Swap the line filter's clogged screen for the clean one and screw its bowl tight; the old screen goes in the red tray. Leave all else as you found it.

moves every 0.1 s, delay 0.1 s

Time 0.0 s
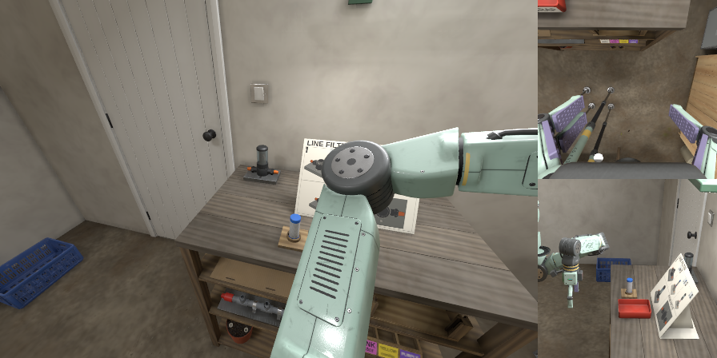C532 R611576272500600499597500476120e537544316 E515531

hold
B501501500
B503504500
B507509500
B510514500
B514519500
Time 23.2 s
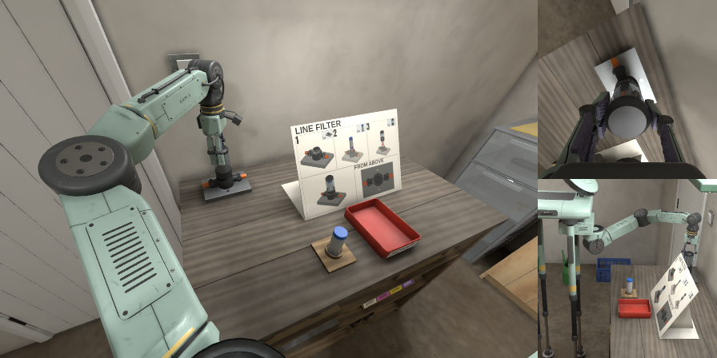C541 R460592390500600500485500599055e441546303 E479539

R502497499500440500500
R502497499500446500500
R502497500500464500500
hold
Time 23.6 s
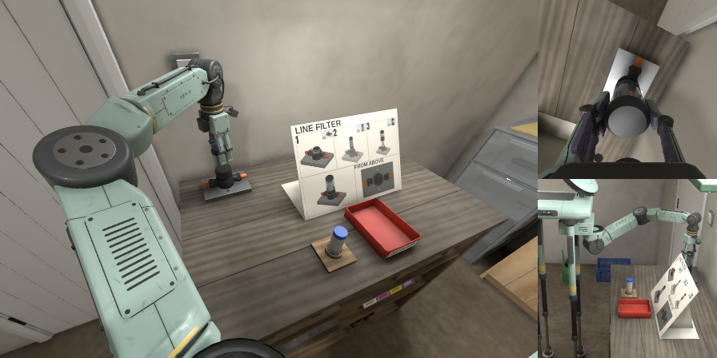C541 R460592389500600500419500559055e442544302 E479539

hold
R501497500500500500500
hold
R502497500500501500512
hold
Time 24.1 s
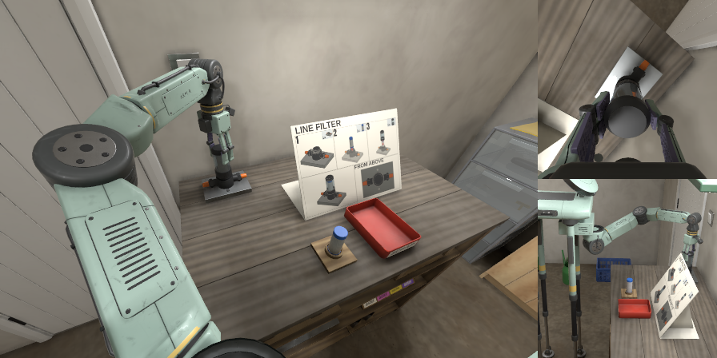C541 R460592389500600500416500554056e442544302 E479539

R501498500500505500500e502497500
R499500500499524500500e501501501
R499501500499545500500
R500501500500556499500
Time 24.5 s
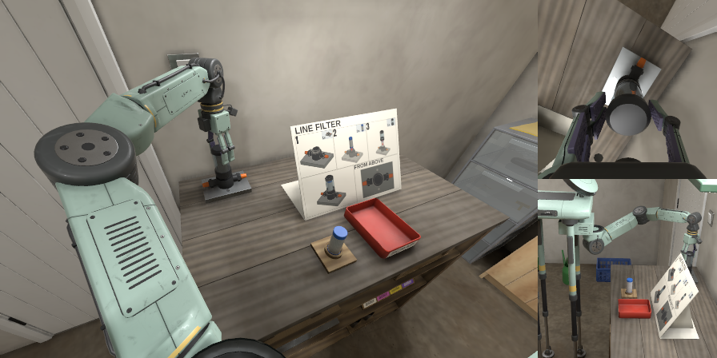C540 R460591390500600499437501578067e442544303 E479539

R500501500500559499500e495509501
R500500500500560500500
R501500500500558500500e498506502
R500501500500558500500
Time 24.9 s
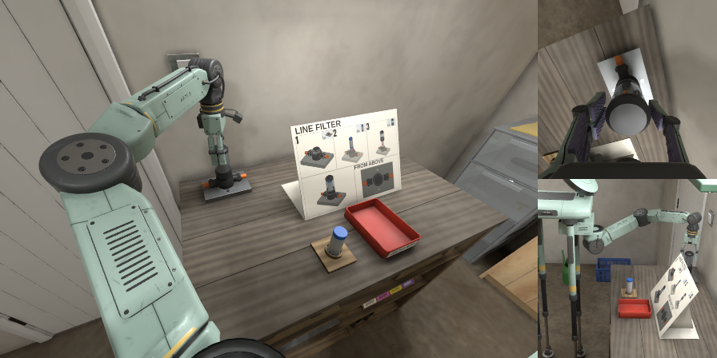C540 R460592390500600499515501599067e440548304 E479539

R499501500500559500500
R500500500500560500500e498507502
R501500500499558500500
R500500500499559500500e500505502
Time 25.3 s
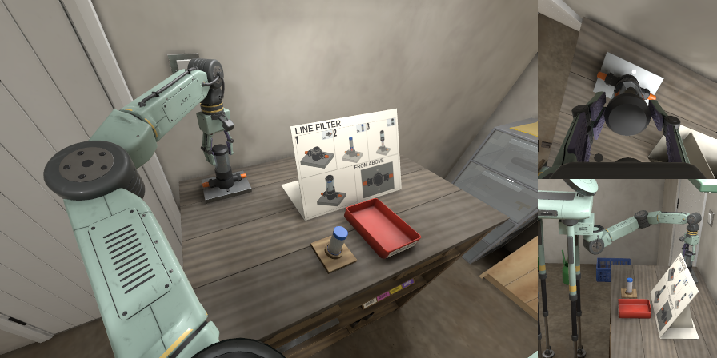C540 R460592389500600500583500556067e439551304 E479539

R500501500499559499500
R500500500500560499500e498506501
R500501500500560500500
R500500500500559500500e499505501
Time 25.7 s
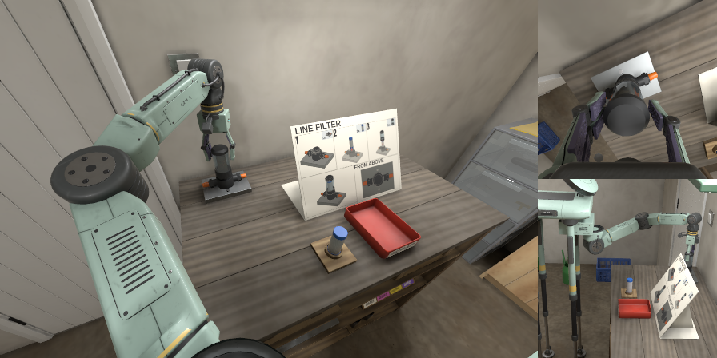C540 R460592389500600499597500475067e439554305 E479539

R500500500500559500500
R500500500500558500500e499504501
R500501500500559500500
R500500500500559500500e500504502
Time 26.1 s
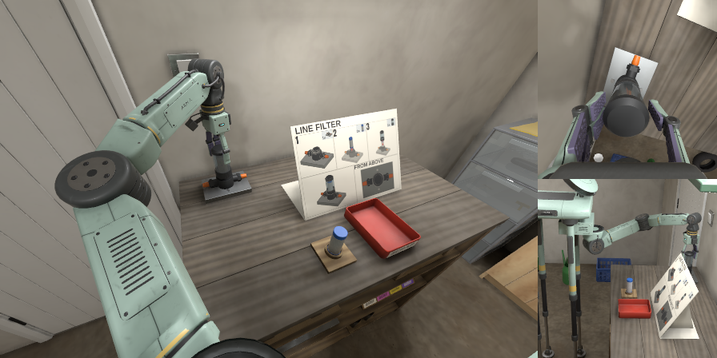C540 R460592390500600500547500412067e438556306 E479539

R500500500499559500500
R500501500500559500500e500504502
R500501500500554499460
R500500500500535500460
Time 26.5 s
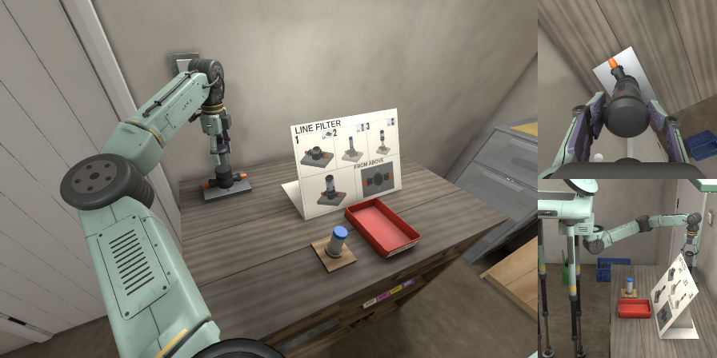C540 R460592389501600499468500405067e438558307 E479539

R500500500500510500460
R500500500500479500460e500496499
R500499500500455500460
R500499500500443501490e501493498
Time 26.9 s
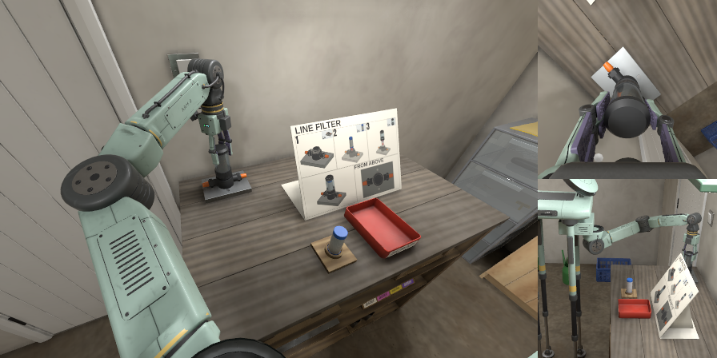C540 R460592390501600499486500401055e438558307 E479539

R500499500500441501490
R499499499500442501490e501494498
R499499499500441501500
R499499499500441501500e501493498
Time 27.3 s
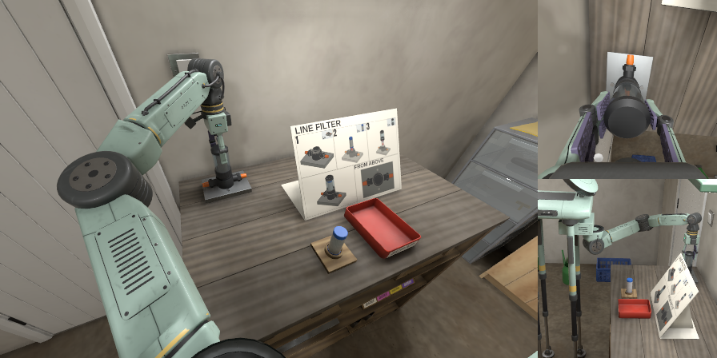C541 R460592390501600500564499423054e438556306 E479539

R500498499500442501500
R500498498500441501500e501491497
R500498498500440501500
R500498498499441501500e502491496
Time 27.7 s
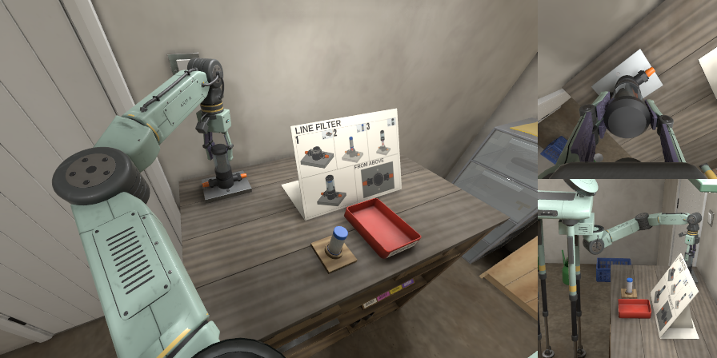C541 R460592390501600500600499496054e439554305 E479539

R500498498499442501500
R501498498499442501500
R501498497499442501500e503491498
R501497497499441501500
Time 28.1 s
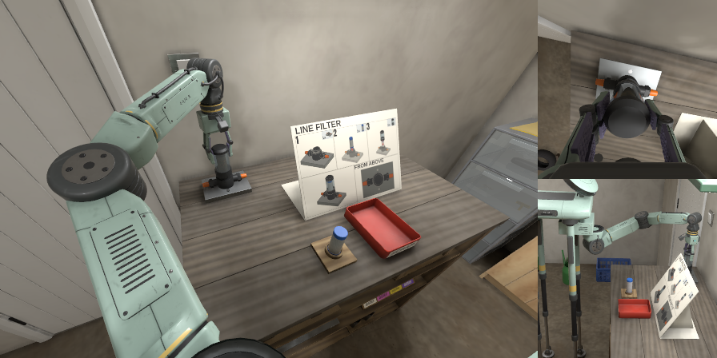C541 R460592390501600500571499571054e439551304 E479539

R502497498499441501500e505489498
R502497498499441501500
R502497498499442501500e505490499
R502497498499441500500
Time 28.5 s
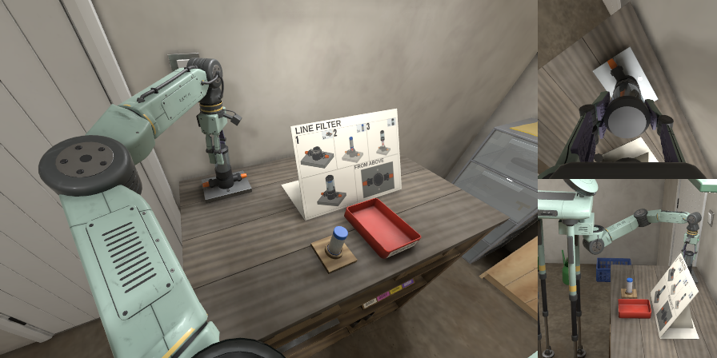C541 R460592390500600500496500600054e440548303 E479539

R502497499499440500500e507489499
R502497499499441500500
R502497499499445500500
R502498499500465500500e504492499
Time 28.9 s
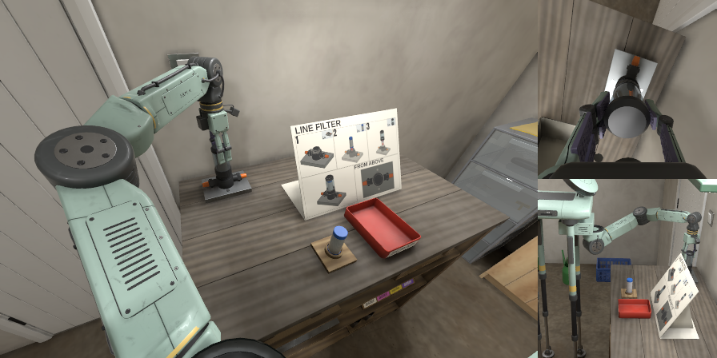C540 R460591389500600499424501565054e442544303 E479539

hold
R500500500500498500500
hold
R500498500
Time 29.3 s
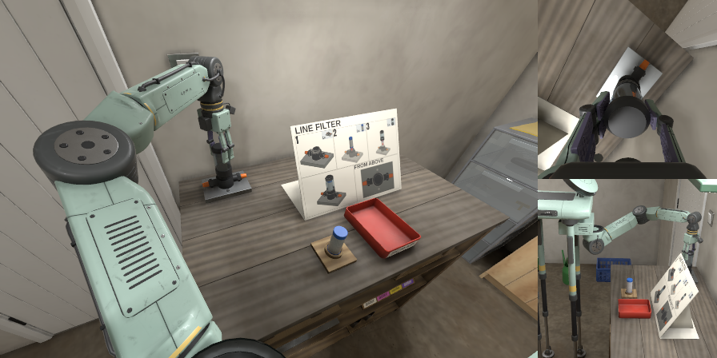C540 R460591389500600499416501555054e443543302 E479539

R500488500
R500477500
R500464500
R500457500
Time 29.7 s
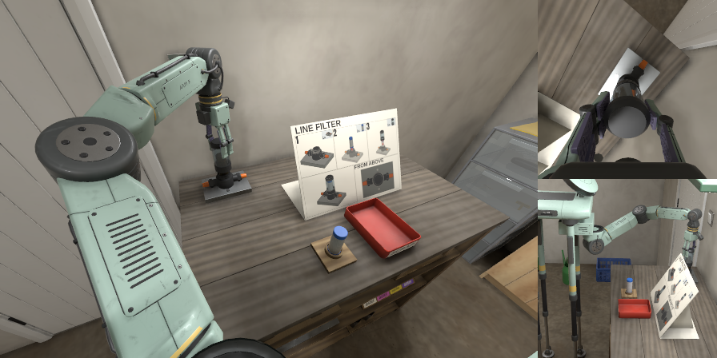C540 R460582389501600499416501555054e445540303 E479539

R500459500
R500469500
R500483500
hold
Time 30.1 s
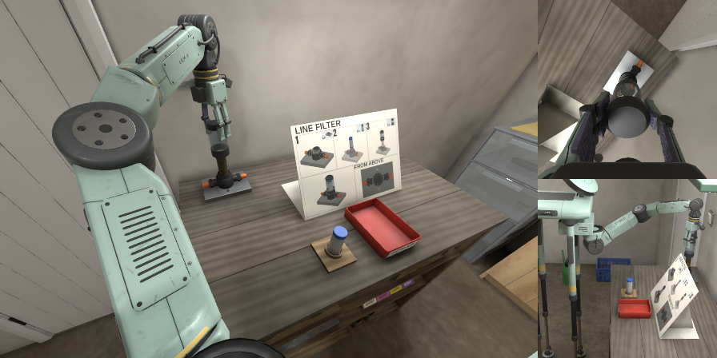C540 R460569390501600499416501555054e451537305 E479539

hold
hold
R500490498e505493499
R500481494500502500500
R501482484500505500500
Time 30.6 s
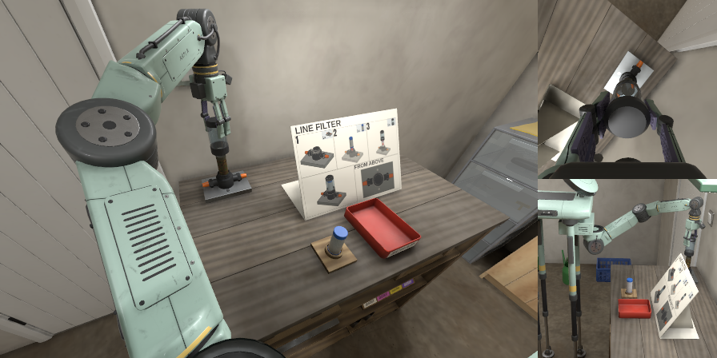C541 R460566389500600499417501556054e452535304 E479539

R502494474500509500500e477496479
R502511463500512500500e462501468
R503525456499515499500e454512465
R504533452499516499500e454516462
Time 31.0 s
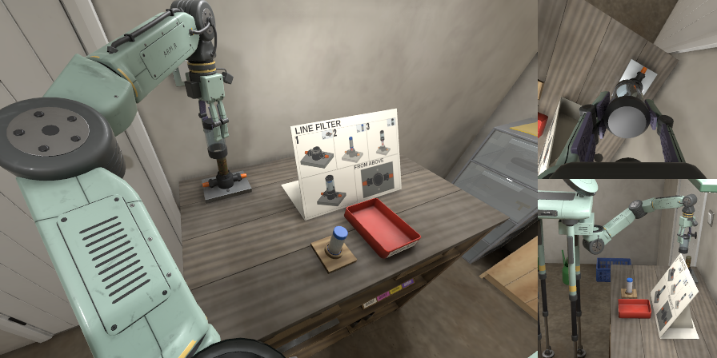C540 R461568375500600500427500568054e439535292 E479539

R504536453499516499500
R503538460499514499500
R503541466499512499500
R502544473499510499500
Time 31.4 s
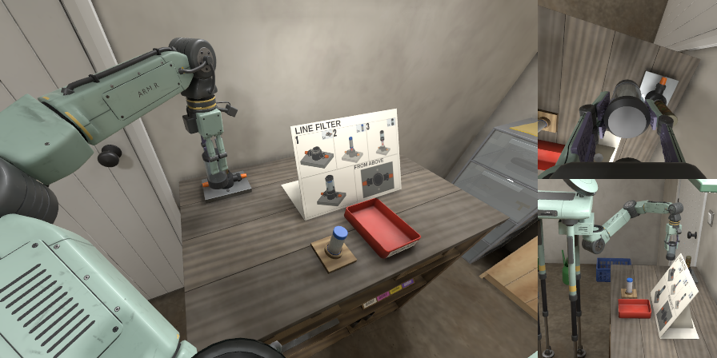C540 R463584358500600500442500581054e425542279 E479539

R502545480499508500500e483519485
R501544487499506500500e487517491
R501542493e490517495
R500537497500502499500e492517499
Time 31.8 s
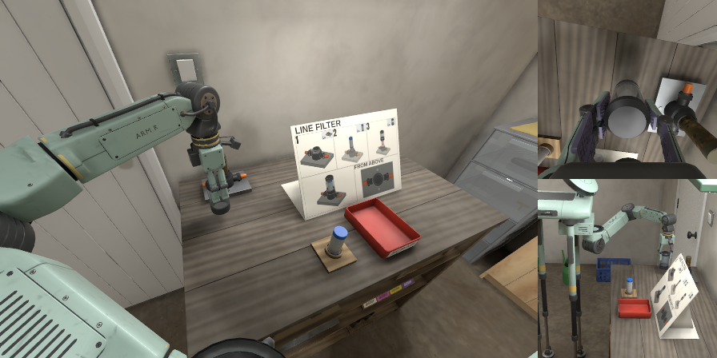C540 R464602352500600499449501586054e419550275 E479539

R500531499e494515500
R500518500
hold
R500501500
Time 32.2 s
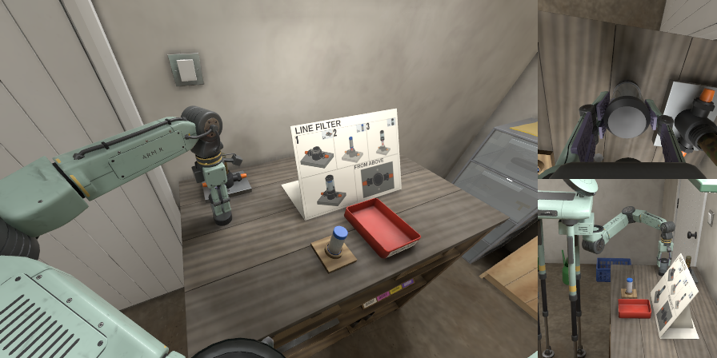C540 R464610352500600499450501587054e418554275 E479539

hold
R500501500500500500518
hold
hold
hold
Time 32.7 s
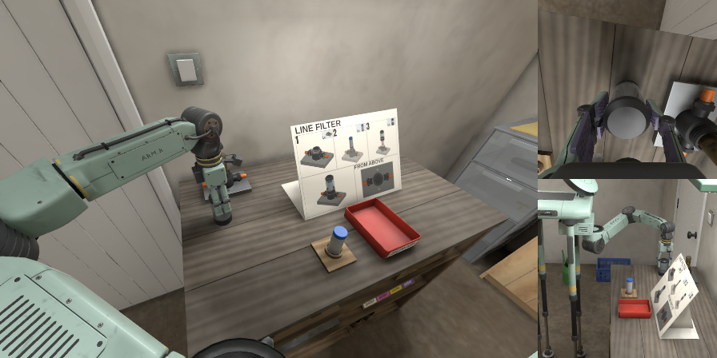C541 R464610352500600499450501587065e418554275 E479539

hold
hold
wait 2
R500488500
R500476500
